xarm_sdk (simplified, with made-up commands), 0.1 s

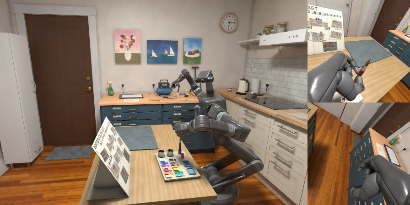R 353 -419 285, 0 0 -100, 98 -19 0, 32, tips 15 14 124, 15 79 125, 7 44 74, -10 41 66, -22 39 59. L 352 513 188, -4 -78 -63, -100 4 1, 1, tips 18 -35 107, 18 -57 108, 7 -45 63, -10 -43 56, -22 -42 51. Base. Camera 444 1613 632, 7 -97 -23, -100 -7 0
right.set_servo_cartesian([353.4, -418.6, 284.6, -179.9, 0.1, 78.8])
right.set_gripper_position(282)
right.move_thumb(14.9, 14.4, 124.0)
right.move_index(15.1, 78.7, 125.3)
right.move_middle(6.5, 43.7, 74.4)
right.move_ring(-9.6, 40.5, 65.7)
right.move_little(-21.5, 39.3, 59.3)
left.set_servo_cartesian([351.6, 513.2, 188.4, 178.8, -51.3, -91.2])
left.set_gripper_position(11)
left.move_thumb(17.9, -34.6, 106.7)
left.move_index(18.4, -57.1, 108.3)
left.move_middle(6.6, -44.6, 63.2)
left.move_ring(-9.9, -43.0, 56.2)
left.move_little(-21.8, -41.7, 51.1)
base.move(0.0, 0.0, 0.0)

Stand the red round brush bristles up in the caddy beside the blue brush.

right.set_servo_cartesian([353.5, -418.6, 284.3, -179.9, 0.2, 78.8])
right.set_gripper_position(281)
right.move_thumb(15.0, 14.0, 124.0)
right.move_index(15.0, 78.9, 125.3)
right.move_middle(6.6, 43.7, 73.7)
right.move_ring(-9.5, 40.5, 65.3)
right.move_little(-21.4, 39.4, 59.3)
left.set_servo_cartesian([335.4, 541.3, 143.7, 179.8, -56.6, -93.0])
left.set_gripper_position(0)
left.move_thumb(18.5, -40.7, 103.7)
left.move_index(20.4, -49.2, 103.9)
left.move_middle(6.6, -44.7, 63.2)
left.move_ring(-10.1, -42.5, 56.5)
left.move_little(-21.4, -41.7, 51.1)
base.move(-0.1, -0.2, 0.0)
